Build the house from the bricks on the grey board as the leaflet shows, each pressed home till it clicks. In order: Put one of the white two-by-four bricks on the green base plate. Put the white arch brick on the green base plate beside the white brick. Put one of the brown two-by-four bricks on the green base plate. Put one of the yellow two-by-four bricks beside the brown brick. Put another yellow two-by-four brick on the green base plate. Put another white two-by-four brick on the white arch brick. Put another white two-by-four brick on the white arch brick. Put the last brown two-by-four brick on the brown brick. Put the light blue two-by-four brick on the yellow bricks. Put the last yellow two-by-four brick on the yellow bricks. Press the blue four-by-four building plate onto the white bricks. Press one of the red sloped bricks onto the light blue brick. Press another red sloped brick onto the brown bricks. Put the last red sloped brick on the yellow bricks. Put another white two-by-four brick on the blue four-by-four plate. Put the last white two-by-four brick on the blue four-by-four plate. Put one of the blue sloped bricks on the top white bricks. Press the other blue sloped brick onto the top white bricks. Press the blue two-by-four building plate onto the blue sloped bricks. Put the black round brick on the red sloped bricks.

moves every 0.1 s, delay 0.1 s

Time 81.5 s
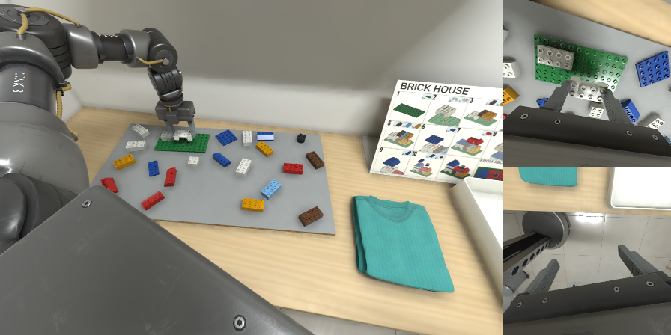C551 R618583235500600500599500510109e636510177 L430634398500600500600500495062e396541354 E532551

L467503501
L478506501500501501500
L487507501
L495507500
L499504500
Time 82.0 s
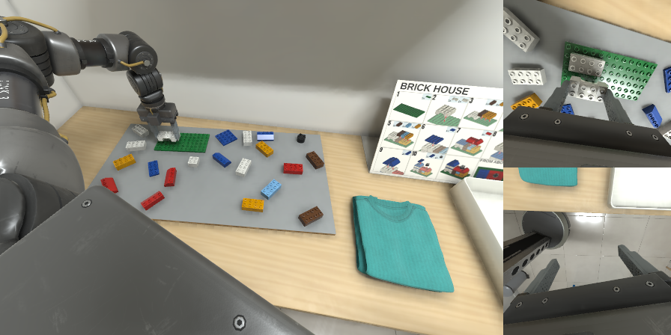C551 R618583235500600500599500510109e636510177 L420637399499600500600501494062e391543351 E532551

L500502500
hold
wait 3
L497500501
L493501501500499500500
L494506501
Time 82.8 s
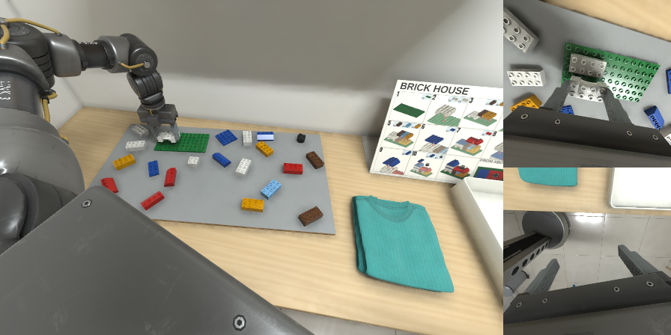C551 R618583235500600500599500510109e636510177 L419637399499600500600501494062e391544351 E532551

L497510501
L500512502
L501511502
L500508501
L500506500
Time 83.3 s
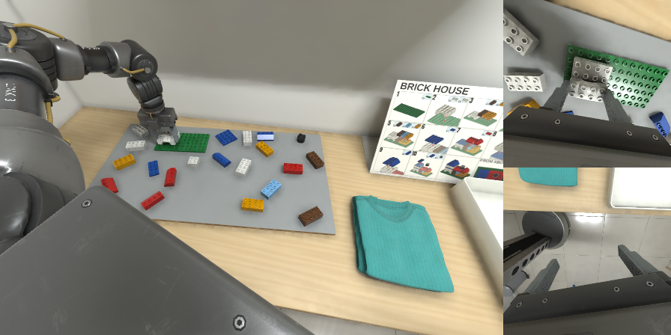C551 R618583235500600500599500510109e636510177 L418642399499600500600501494062e392546352 E532551

L500510500
Re500499500 L500516500e500512501
L500514500
L500512500500500500500
L500507500
